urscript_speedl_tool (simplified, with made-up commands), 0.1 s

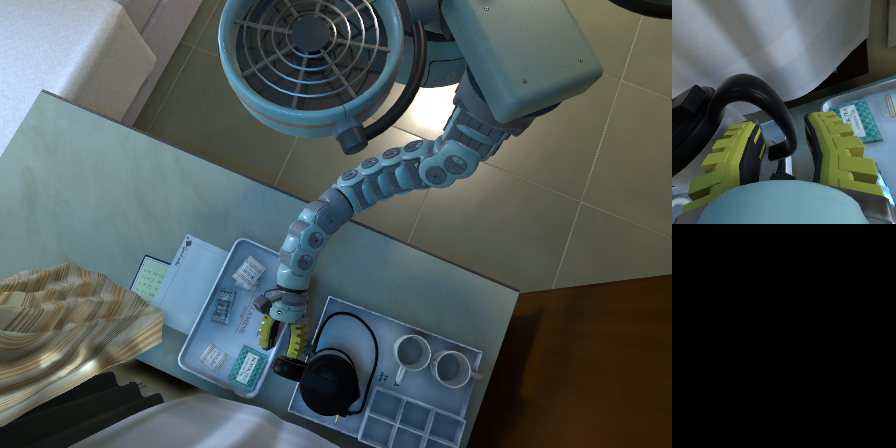R -106 941 -60, -18 30 -94, -90 32 28, 38. Camera 1074, 0 98 20, 100 0 0

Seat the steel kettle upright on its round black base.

speedl(in_tool([0.046, -0.016, -0.197, 0.03, 0.02, -0.01]), a=5)
rq_move(26)
